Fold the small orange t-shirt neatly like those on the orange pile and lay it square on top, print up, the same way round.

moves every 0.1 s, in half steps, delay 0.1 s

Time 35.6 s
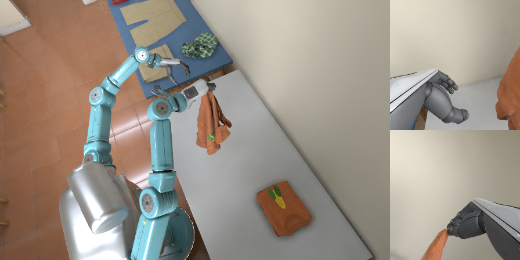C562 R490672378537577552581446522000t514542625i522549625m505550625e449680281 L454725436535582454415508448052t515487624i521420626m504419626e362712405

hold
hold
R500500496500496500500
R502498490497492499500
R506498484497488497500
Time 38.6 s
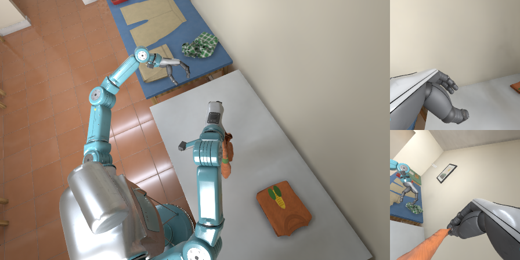C562 R496671350510587549518450585000t513543625i521547625m505551625e482684248 L454725436535582454415508448052t515487624i521420626m504419626e362712405

hold
hold
hold
hold
hold
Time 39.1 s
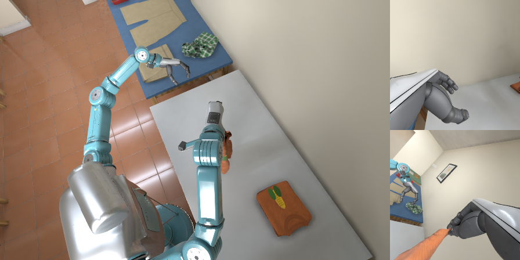C562 R496671350510587549518450585000t513543625i521547625m505551625e482684248 L454725436535582454415508448052t515487624i521420626m504419626e362712405

hold
hold
hold
hold
hold
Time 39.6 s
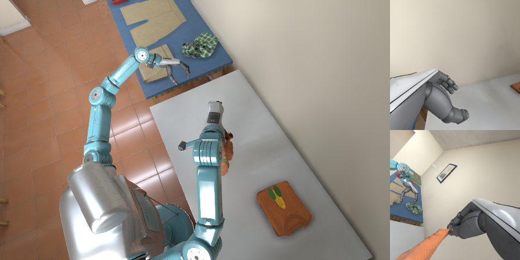C562 R496671350510587549518450585000t513543625i521547625m505551625e482684248 L454725436535582454415508448052t515487624i521420626m504419626e362712405

hold
hold
hold
hold
hold
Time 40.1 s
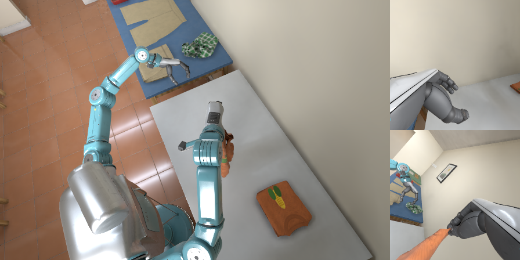C562 R496671350510587549518450585000t513543625i521547625m505551625e482684248 L454725436535582454415508448052t515487624i521420626m504419626e362712405

hold
hold
hold
hold
hold
